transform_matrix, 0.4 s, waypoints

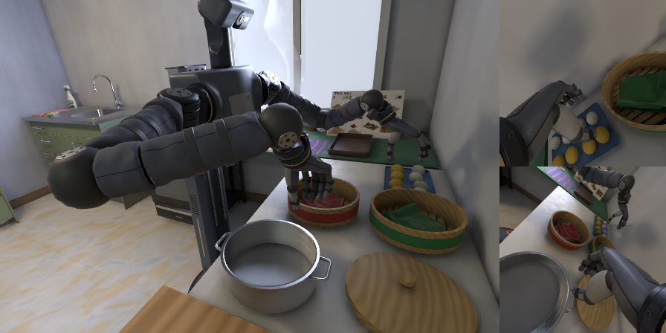R 416 -220 221, 0 0 -100, 8 100 0, 35, tips 15 22 124, 21 72 125, 4 72 125, -12 73 122, -28 74 109. L 585 255 173, 12 0 -99, -99 -1 -12, 69, tips 15 -5 124, 21 -88 125, 4 -89 125, -13 -89 122, -27 -91 108. Base. Camera 609 -677 521, -54 75 -39, 83 55 -8
right matrix: -0.997 0.081 -0.001 0.416 0.081 0.997 0.000 -0.220 0.001 0.000 -1.000 0.221; gripper: 0.035; thumb: 0.015 0.022 0.124; index: 0.021 0.072 0.125; middle: 0.004 0.072 0.125; ring: -0.012 0.073 0.122; little: -0.028 0.074 0.109
left matrix: 0.011 -0.993 0.118 0.585 -1.000 -0.011 0.004 0.255 -0.003 -0.118 -0.993 0.173; gripper: 0.069; thumb: 0.015 -0.005 0.124; index: 0.021 -0.088 0.125; middle: 0.004 -0.089 0.125; ring: -0.013 -0.089 0.122; little: -0.027 -0.091 0.108
base: 0.000 0.000 0.000

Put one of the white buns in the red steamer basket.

right matrix: -0.997 0.081 -0.001 0.416 0.081 0.997 0.000 -0.220 0.001 -0.001 -1.000 0.221; ring: -0.012 0.072 0.122
left matrix: -0.460 -0.885 0.076 0.634 -0.888 0.459 -0.032 0.309 -0.006 -0.082 -0.997 0.092; gripper: 0.068; little: -0.027 -0.090 0.108
